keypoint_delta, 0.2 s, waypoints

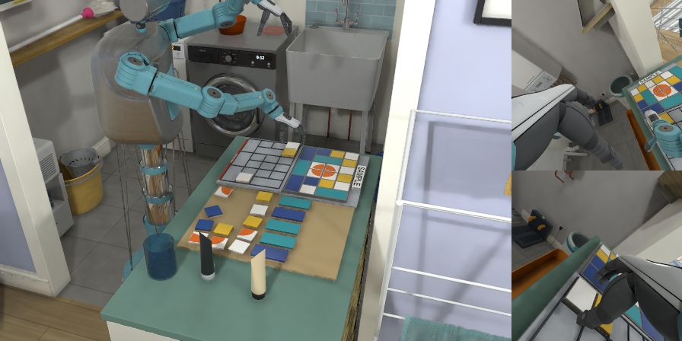R 145 1022 1903, 7 100 -3, 95 -8 -30, 70, tips 15 4 125, 21 89 126, 4 90 126. L 66 587 2004, 0 100 0, -100 0 4, 96, tips 15 12 123, 21 -106 124, 4 -106 125. Base. Camera 1084, -1 52 85, 100 1 0

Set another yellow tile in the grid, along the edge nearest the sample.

R471498419500502501508497498t500500500i500500500m500500500 L500499499 B500501500
